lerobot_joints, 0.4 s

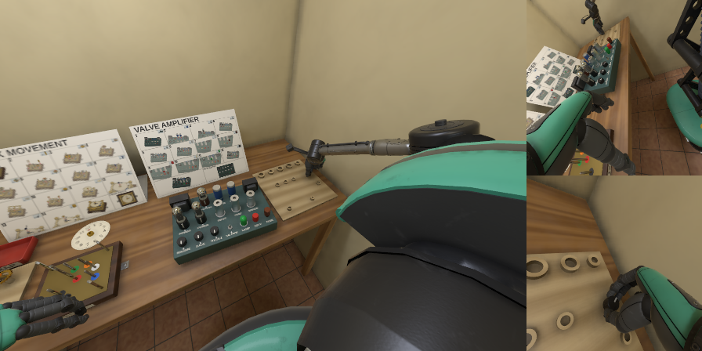R joints 58 77 -88 79 43 -50 90, 440 -602 34, 0 0 -100, 49 -87 0, 17, tips 15 31 124, 24 63 125, 6 64 125, -10 40 62, -21 40 56. L joints 100 92 -116 128 108 -50 -52, 316 242 163, 0 0 -100, -26 97 0, 96, tips 15 12 123, 21 -106 124, 4 -106 125, -13 -107 122, -28 -104 102. Torso joints 384. Base. Head -37 42. Camera 75 -51 589, 58 -45 -68, -60 -80 1
{"right_j1.pos": 58.0, "right_j2.pos": 77.3, "right_j3.pos": -88.1, "right_j4.pos": 79.3, "right_j5.pos": 43.4, "right_j6.pos": -49.6, "right_j7.pos": 90.1, "right_grip.pos": 18, "right_thumb_x.pos": 15.5, "right_thumb_y.pos": 31.2, "right_thumb_z.pos": 123.8, "right_index_x.pos": 23.7, "right_index_y.pos": 62.6, "right_index_z.pos": 124.9, "right_middle_x.pos": 6.1, "right_middle_y.pos": 64.1, "right_middle_z.pos": 125.2, "right_ring_x.pos": -9.5, "right_ring_y.pos": 40.1, "right_ring_z.pos": 61.6, "right_little_x.pos": -20.7, "right_little_y.pos": 39.6, "right_little_z.pos": 55.5, "left_j1.pos": 100.0, "left_j2.pos": 92.5, "left_j3.pos": -116.1, "left_j4.pos": 127.7, "left_j5.pos": 108.4, "left_j6.pos": -50.1, "left_j7.pos": -52.2, "left_grip.pos": 100, "left_thumb_x.pos": 15.1, "left_thumb_y.pos": 12.0, "left_thumb_z.pos": 123.1, "left_index_x.pos": 21.1, "left_index_y.pos": -105.7, "left_index_z.pos": 124.2, "left_middle_x.pos": 4.0, "left_middle_y.pos": -106.2, "left_middle_z.pos": 125.3, "left_ring_x.pos": -12.5, "left_ring_y.pos": -106.9, "left_ring_z.pos": 121.5, "left_little_x.pos": -28.1, "left_little_y.pos": -104.4, "left_little_z.pos": 102.2, "t1.pos": 384.2, "forward.pos": 0.0, "left.pos": 0.0, "turn_left.pos": 0.0, "pan.pos": -36.9, "tilt.pos": 42.0}

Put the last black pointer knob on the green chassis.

{"right_j1.pos": 58.8, "right_j2.pos": 85.2, "right_j3.pos": -86.8, "right_j4.pos": 93.6, "right_j5.pos": 42.2, "right_j6.pos": -46.1, "right_j7.pos": 80.4, "right_grip.pos": 2, "right_thumb_x.pos": 17.3, "right_thumb_y.pos": 56.4, "right_thumb_z.pos": 114.7, "right_index_x.pos": 21.4, "right_index_y.pos": 50.4, "right_index_z.pos": 120.8, "right_middle_x.pos": 5.4, "right_middle_y.pos": 50.8, "right_middle_z.pos": 120.2, "right_ring_x.pos": -9.5, "right_ring_y.pos": 41.0, "right_ring_z.pos": 56.8, "right_little_x.pos": -21.0, "right_little_y.pos": 40.4, "right_little_z.pos": 52.2, "left_j1.pos": 100.0, "left_j2.pos": 92.4, "left_j3.pos": -116.1, "left_j4.pos": 127.7, "left_j5.pos": 108.4, "left_j6.pos": -50.1, "left_j7.pos": -52.1, "left_grip.pos": 100, "left_thumb_x.pos": 15.1, "left_thumb_y.pos": 12.0, "left_thumb_z.pos": 123.1, "left_index_x.pos": 21.1, "left_index_y.pos": -105.7, "left_index_z.pos": 124.2, "left_middle_x.pos": 4.0, "left_middle_y.pos": -106.2, "left_middle_z.pos": 125.3, "left_ring_x.pos": -12.5, "left_ring_y.pos": -106.9, "left_ring_z.pos": 121.5, "left_little_x.pos": -28.1, "left_little_y.pos": -104.4, "left_little_z.pos": 102.2, "t1.pos": 384.2, "forward.pos": 0.0, "left.pos": 0.0, "turn_left.pos": 0.0, "pan.pos": -36.9, "tilt.pos": 42.0}
